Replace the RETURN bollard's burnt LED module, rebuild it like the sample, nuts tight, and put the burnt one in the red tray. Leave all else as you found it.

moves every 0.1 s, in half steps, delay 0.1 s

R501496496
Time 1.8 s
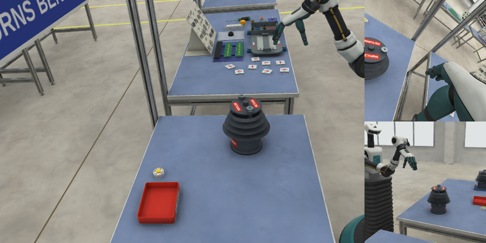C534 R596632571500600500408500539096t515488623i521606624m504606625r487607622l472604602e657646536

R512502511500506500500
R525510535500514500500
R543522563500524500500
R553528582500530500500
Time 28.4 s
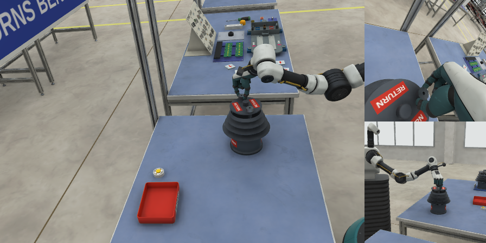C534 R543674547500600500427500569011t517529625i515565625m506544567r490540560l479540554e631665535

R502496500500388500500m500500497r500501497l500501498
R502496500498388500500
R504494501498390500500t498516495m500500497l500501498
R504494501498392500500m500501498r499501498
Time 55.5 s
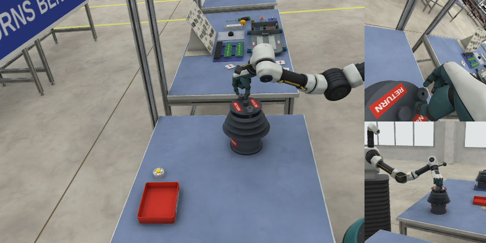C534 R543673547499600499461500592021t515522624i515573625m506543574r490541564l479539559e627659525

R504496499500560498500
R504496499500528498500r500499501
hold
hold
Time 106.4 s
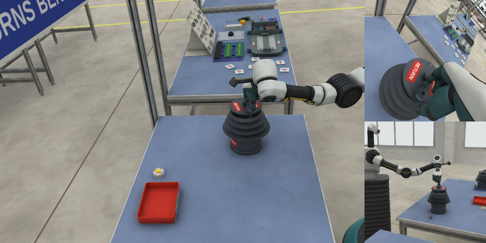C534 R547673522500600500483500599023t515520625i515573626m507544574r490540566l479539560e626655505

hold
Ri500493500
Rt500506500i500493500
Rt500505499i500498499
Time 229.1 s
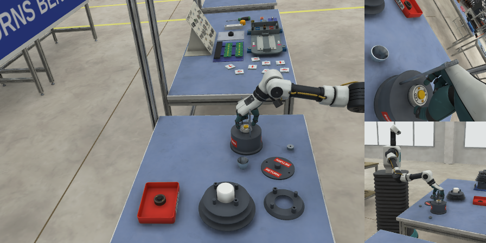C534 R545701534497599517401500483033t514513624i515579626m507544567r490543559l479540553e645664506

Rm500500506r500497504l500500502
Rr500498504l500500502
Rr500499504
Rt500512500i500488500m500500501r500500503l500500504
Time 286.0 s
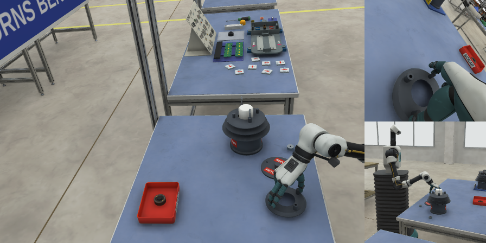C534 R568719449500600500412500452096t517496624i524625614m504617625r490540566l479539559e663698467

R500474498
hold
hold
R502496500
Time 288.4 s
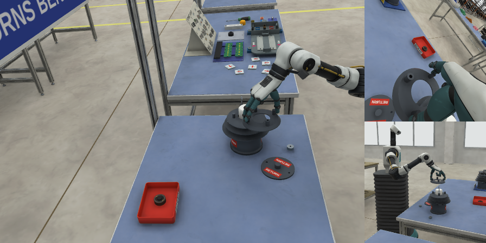C534 R555666501500600500406500466096t517496624i524625614m504617625r490540566l479539559e649655514

R481456592500508500500
R479462592500508500500
R480474596
R478492593502506500500
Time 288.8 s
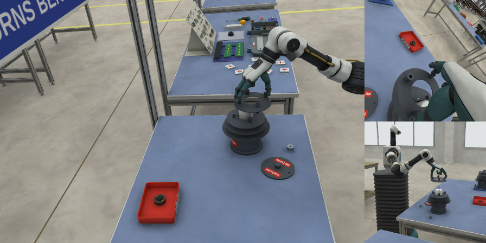C534 R550658522500600499404500471096t517496624i524625614m504617625r490540566l479539559e640648512

R484518578502506500500
R490542551502506500500
R498550524502504500500
R502542509
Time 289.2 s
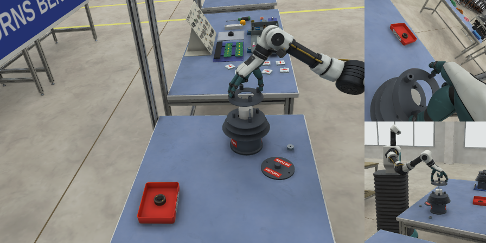C534 R547663534500600499403500474096t517496624i524625614m504617625r490540566l479539559e636646510

R504524501
hold
hold
R503494497
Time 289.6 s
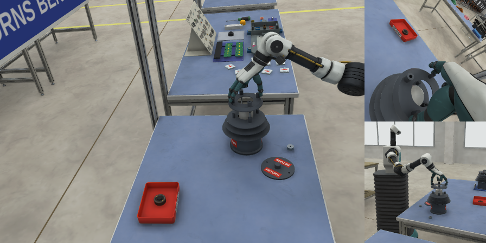C534 R547668534500600500403500475096t517496624i524625614m504617625r490540566l479539559e638648510

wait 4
R505494495
hold
hold
hold
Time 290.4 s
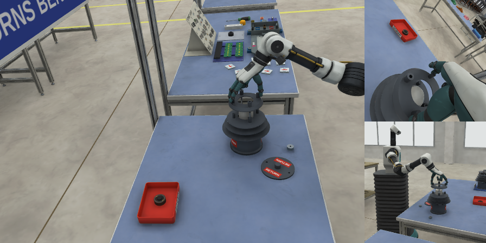C534 R548668534500600500403500475096t517496624i524625614m504617625r490540566l479539559e638648511

R504504499501500502500
R504512499503500505500
R506514499
R504510499
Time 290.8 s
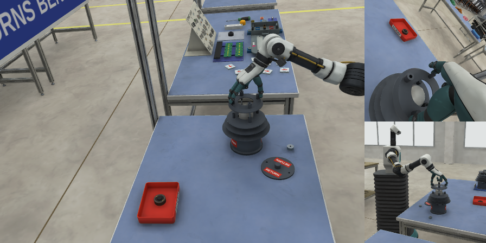C534 R548670534498600501403499475096t517496624i524625614m504617625r490540566l479539559e640649512

hold
R503500497
hold
hold
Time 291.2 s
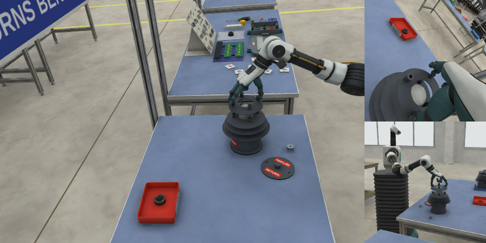C534 R548672534498600501403499475096t517496624i524625614m504617625r490540566l479539559e641650512

hold
R502502499
R502510499
R503514497
R503512497
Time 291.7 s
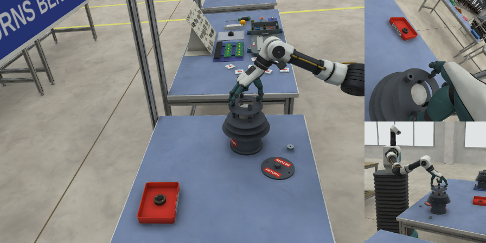C534 R548674534498600501403499475096t517496624i524625614m504617625r490540566l479539559e641650512

hold
R505500497
hold
hold
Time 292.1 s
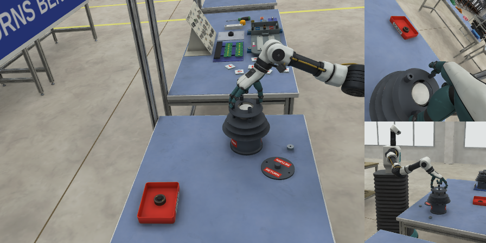C534 R548675534498600501403499475096t517496624i524625614m504617625r490540566l479539559e642651512

hold
R502512499
R502526499
R503532497
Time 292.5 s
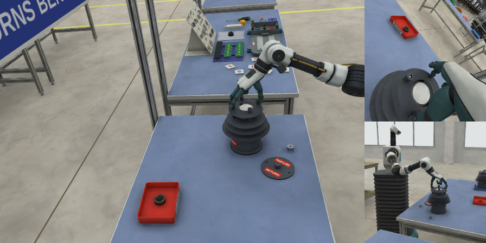C534 R548677534498600501403499475096t517496624i524625614m504617625r490540566l479539559e642651512

R505520497
R505508497
R504500499
hold
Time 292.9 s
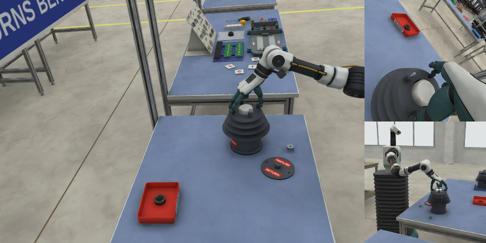C534 R548681534498600501403498475096t517496624i524625614m504617625r490540566l479539559e643653512

hold
Rt500501500m500509497
Rm500515493
Rm501515493
Rt500499500m500513493
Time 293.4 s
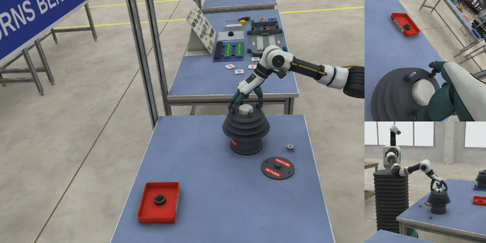C534 R548681534498600501403499475096t517496624i524625614m504625622r490540566l479539559e643653512

Rm500505498
Rm500501500
Rt500501500
Rm500498501
Rm500499501
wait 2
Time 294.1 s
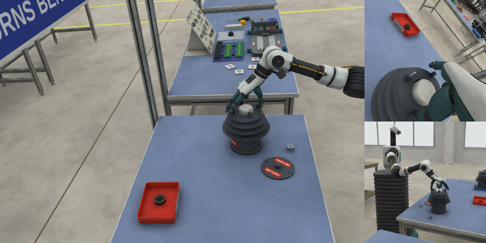C534 R548682534498600501403498475096t517496624i524625614m505634618r490540566l479539559e643653512

R505494497
R509490498
R508482500
R506470499
R502460499m500500499
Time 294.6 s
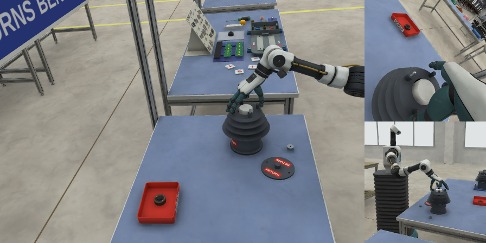C534 R548680534498600501403499475096t517496624i524625614m505634618r490540566l479539559e644652513

R503454497
R503456497m500501499
R502460499
R502474499
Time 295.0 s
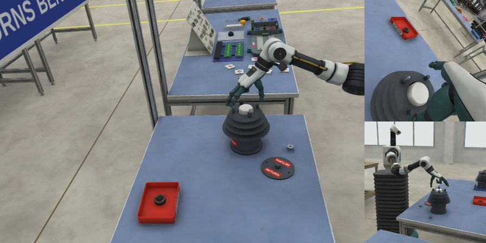C534 R548673534498600501403498475096t517496624i524625614m505634617r490540566l479539559e643650513

hold
hold
R512486482500496500500t498504501i500475511m501475508
R521480464500490500500i500471511m502459508
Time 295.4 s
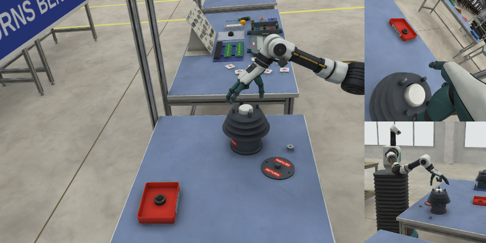C534 R548670534498600501403498475096t517496624i524625614m505635617r490540566l479539559e642649513

R534490440502484500500
R543512422500478500500i500489502
R548532410498474500500t500504500i500496501m500502500
R548542409498474500500t500516500i499491501m500499500r500500498l500500499
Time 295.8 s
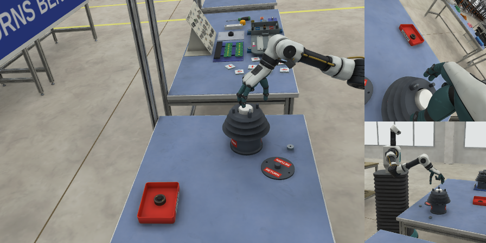C534 R554670525498600502406499466081t515500625i524597625m507595625r490540566l479539559e651648519

R545552412498474500500t500504500i500496500m500495500r499500500l500499500
R544560418499472498500t500514500i499490500m500486499r500501498l500500498
R538572425499472498500t500490499i500503499m500499500r500500501l500500501
R534580432498472500500
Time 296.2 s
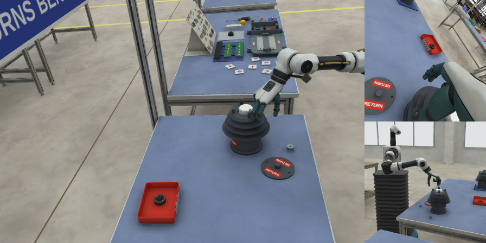C534 R563682506499600501415500447060t515512625i523587626m507588625r490540565l479539558e663642526

R527588445498474500500
R523594456498474500500
R516592469499476498500t500499500
R511582480500478498500
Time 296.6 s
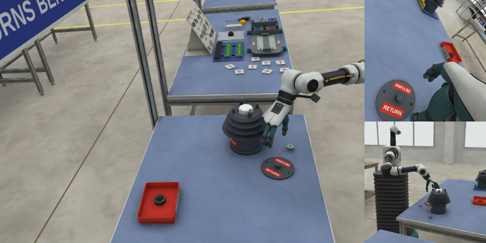C534 R568697496499600500425499434077t515500624i523593625m507593625r490540566l479539560e664651523

R507566487500482500500
R504554493500486500500
R503536497500490500500
R501522496
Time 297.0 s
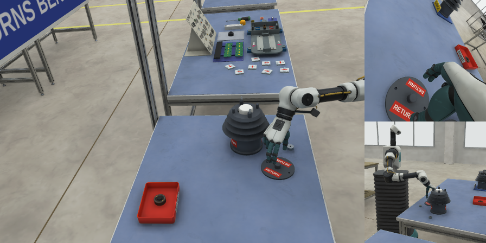C534 R569713494500600499434500425078t515500624i523593625m507593625r490540566l479539560e663666514

R502508499502498500500
hold
hold
hold
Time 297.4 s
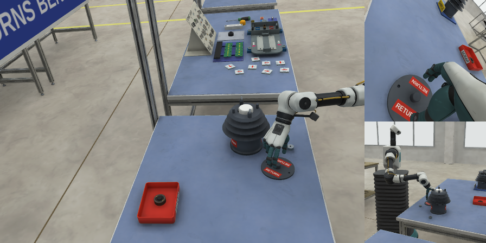C534 R569715494500600500436500423078t515500624i523593625m507593625r490540566l479539560e663667514

R500496498
hold
Rt500498500i499502501m499494499
Rt500495500i497507500m498474491
Rt500491500i494510500m499459474
Rt500490499i493510498m500460460
Rt500493499m500476460
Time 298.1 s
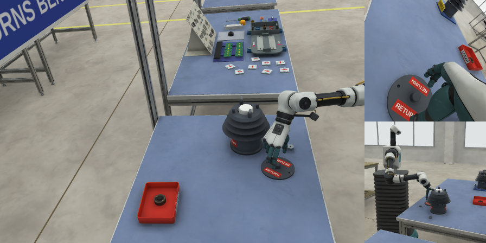C534 R569715494500600500436500424073t515495624i520600625m506567615r490540566l479539560e663667514

Ri498502499m500491479
Ri499501500m501498490
Rm501500496
hold
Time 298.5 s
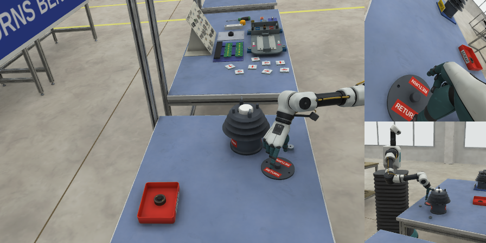C534 R569715494500600500436500424071t515488623i516605624m505544578r490540566l479539560e663667514

hold
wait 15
R502500499t500502501i500497501
R502520499t500516501i500483502
R500540498t500511501
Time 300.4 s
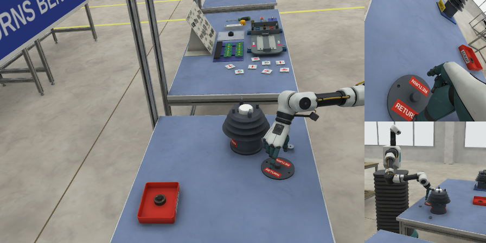C534 R569717494500600500436500424066t515491624i515601625m506544575r490540566l479539560e663668513

R501544496t500512500i500486500
R500534498i499489500
R502516499i500488500
R502504499t500503498i500488500
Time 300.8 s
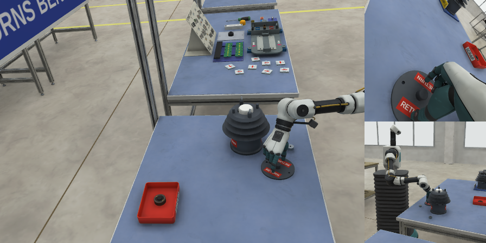C534 R569724494500600500435500424044t515504625i515582626m506544575r490540566l479539560e662672509

Rt500511500i500490500
Rt500513500i500495500
Rt500512500i500497500
Rt500505500
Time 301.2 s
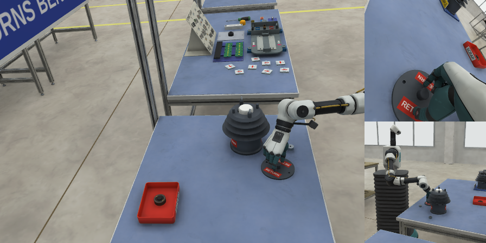C534 R569724494500600500436500424029t515514624i515573626m506544575r490540566l479539560e663672509

Rt500505499i501490498m500500499r500500499l500500499
R498498500t501517496i502478494m500500497r500500497l500500497
Rt502530492i504469489l501500497
Ri504474490m500500497r500500497
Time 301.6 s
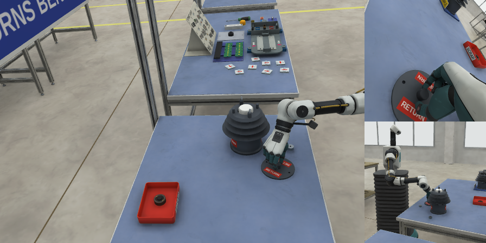C534 R569725494500600500436500424011t515526623i516560623m507544573r490540564l478539558e662672509

Rt500495502i499515503m500500502r500500502l500500502
Rt500493502i499518503r500500502l500500502
Rt499493502i497520503
Ri499507501r500500502l500500501
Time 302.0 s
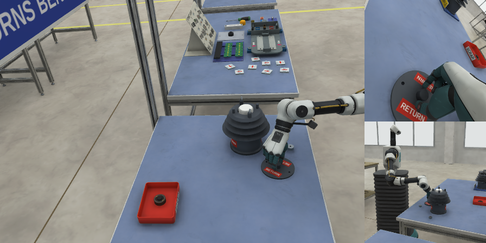C534 R569724494500600500436500424020t515522624i516572625m507544574r490540565l479539559e662672509

Rt500508500i500495500
Rt500510499
Rt500510499i500492499
Rt500504499i500493499
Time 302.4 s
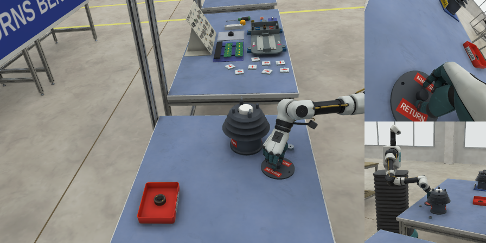C534 R569724494500600500436500424016t515526625i515571626m507544574r490540566l479539559e662672509

Rt500501500i500494500
Rt500499500
Ri500496500
Ri500494500
hold
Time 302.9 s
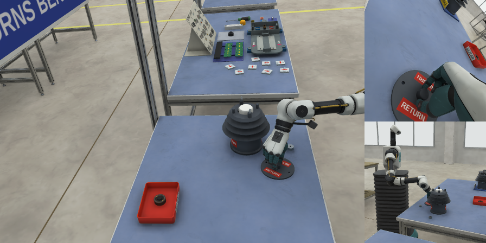C534 R569724494500600500436500424012t515527625i515565626m507544574r490540566l479539559e662672509

Ri501494500
Rt501506499i501496499r500500499
Rt501513497i501491497m500500498r500500498l500500498
Rt501519495i502486495m500500497r500500497l501500497
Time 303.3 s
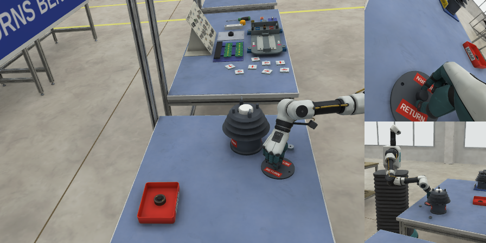C534 R569724494500600500436500424011t515527625i516561626m507544574r490540566l479539559e662672509

Rt502519495i503485495r500500497
Ri503484494m500500497r500500497l501501497
Rm500500497r500500497
Rm500500497r500500497l500500498
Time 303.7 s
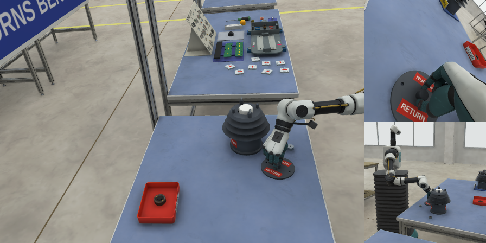C534 R569724494500600500436500424009t515528625i516560626m507544570r491540562l479540556e662672509

Rm500500497r500500497l500500498
hold
R502492499m500500497r500501497l500501498
R502470499500502500500
R500440498500506500500t502518495m500500497r499501498l500501498
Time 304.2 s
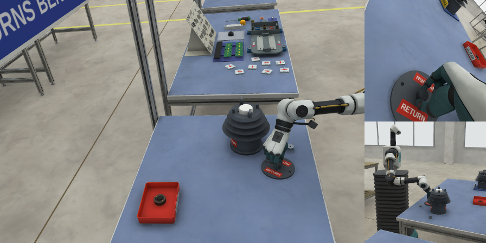C534 R569724494500600500435500424009t515528625i516560626m507544566r491540558l479540553e662672509

R498408500500512500500
R500392502500516500500
R499388504500520500500m500501498r500502499l500501499
R497388505500520500500
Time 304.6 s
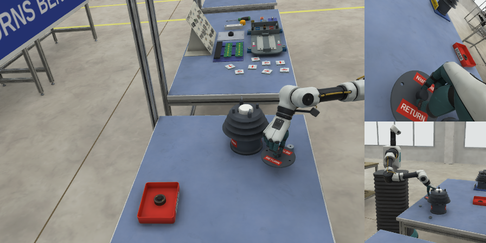C534 R569707494500600500429500429009t515528625i516560626m507544564r490541557l478541551e664663517

R494390509500520500500
R493390513500520500500
R490392518500520500500
R484394525500520500500
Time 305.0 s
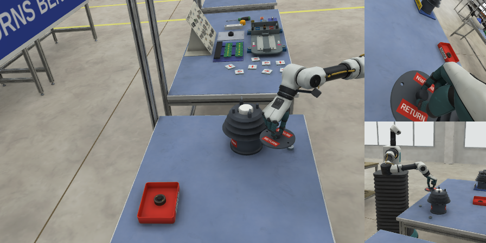C534 R567686497500600500420500440010t515528625i516560626m507545562r490542556l478542550e664644526

R478398534500520500500
R473404545500522500500
R466418556500522500500
R460432567500520500500
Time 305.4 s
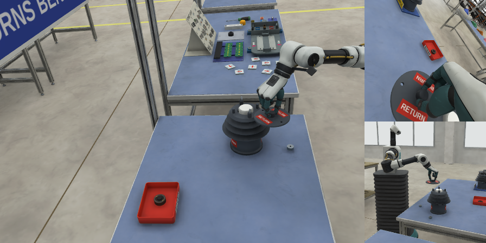C534 R563668504500600500412500452010t515528625i516560626m507545562r490542556l478542550e661637527

R454452575500520500500
R448470582502520500500
R448492584502520500500
R450508583502520500500
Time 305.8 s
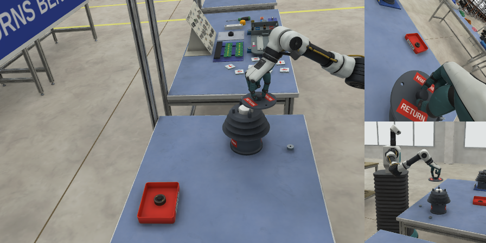C534 R553659520500600499406500465010t515528625i516560626m507545562r490542556l478542550e647647517

R459524571502518500500
R469530554502514500500
R483532531504508501500
R495528513504504501500
